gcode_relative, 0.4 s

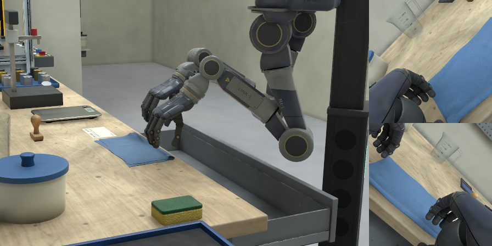R 431 109 963, 14 12 -98, 60 78 18, 39, tips 15 20 125, 21 74 126, 4 73 125, -12 74 122, -28 77 109. L 346 290 955, 5 3 -100, -83 -56 -6, 40, tips 15 -19 124, 21 -74 125, 4 -74 125, -12 -75 122, -27 -76 109. Camera -216 1766 1401, 31 -92 -24, -94 -33 1

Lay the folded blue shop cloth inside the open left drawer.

T1 G91 G1 X64.5 Y-5.8 Z-14.0 A-4.4 B5.8 C-5.3 S39.0
T2 G91 G1 X4.8 Y-18.8 Z-7.8 A-0.5 B0.8 C-0.4 S39.8
